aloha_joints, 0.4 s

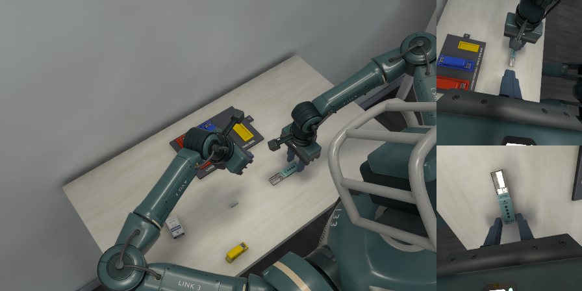R joints 107 35 -120 116 -86 66 -13, 390 -129 27, 1 0 -100, 100 -1 1, 32. L joints 93 45 -85 112 -68 60 -27, 414 35 176, -1 -63 -77, -100 1 0, 0. Torso joints 255. Base. Camera -68 467 1124, 47 -34 -81, -59 -81 -1
[1.630, 0.787, -1.487, 1.955, -1.185, 1.047, -0.474, 0.00, 1.863, 0.609, -2.098, 2.024, -1.506, 1.148, -0.222, 0.29, 0.255, 0.000, 0.000, 0.000]

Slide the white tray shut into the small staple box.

[1.630, 0.787, -1.487, 1.955, -1.185, 1.047, -0.474, 0.00, 1.833, 0.602, -2.111, 2.015, -1.540, 1.127, -0.212, 0.29, 0.255, 0.000, 0.000, 0.000]
